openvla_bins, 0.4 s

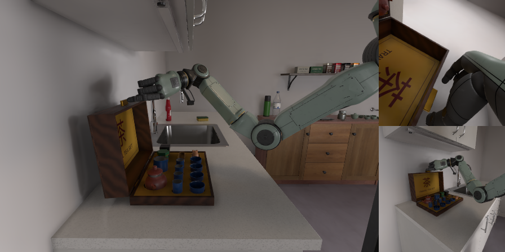R -183 -97 675, -97 25 7, -1 23 -97, 49, tips 19 9 149, 20 103 149, 8 52 90, -13 49 80. Base. Camera 354, 0 -97 -23

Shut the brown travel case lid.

111 133 128 128 128 128 109 128 128 128 128 128 128 128 128 128 128 128 128 128 128 128
